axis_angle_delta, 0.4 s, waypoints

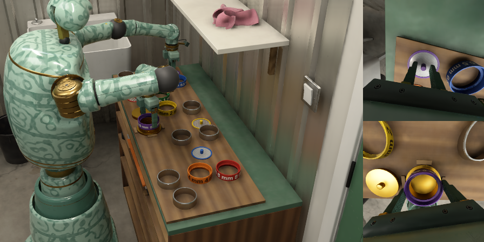R 386 3 60, 0 -1 -100, 26 -96 1, 89. L 614 470 30, -1 0 -100, 2 -100 0, 31. Base. Camera 76 -1545 1076, 23 80 -55, 96 -28 0

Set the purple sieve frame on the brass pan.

right position: 0.0 0.0 0.2; rotation: -0.31 -0.95 0.00 0.5; gripper: 11.0
left position: 0.0 0.0 0.3; gripper: 0.0
base: 0.0 0.0 0.0
